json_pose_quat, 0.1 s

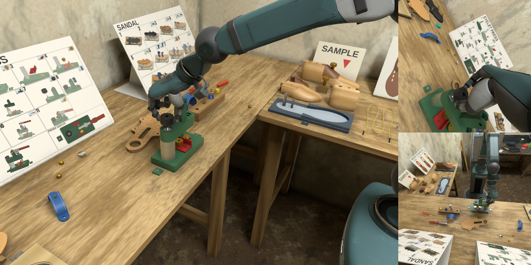R 627 52 146, 6 -18 -98, 95 32 0, 17, tips 14 25 124, 15 69 125, 7 45 63. Base. Camera 217 602 554, 41 -73 -55, -86 -51 3
{"arm": {"position": [0.627, 0.052, 0.146], "rotation": [0.077, 0.579, 0.810, -0.056], "gripper": 0.017, "thumb": [0.014, 0.025, 0.124], "index": [0.015, 0.069, 0.125], "middle": [0.007, 0.045, 0.063]}, "base": [0.000, 0.000, 0.000]}

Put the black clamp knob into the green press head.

{"arm": {"position": [0.627, 0.052, 0.140], "rotation": [0.078, 0.580, 0.809, -0.056], "gripper": 0.002, "thumb": [0.016, 0.045, 0.119], "index": [0.018, 0.050, 0.119]}}
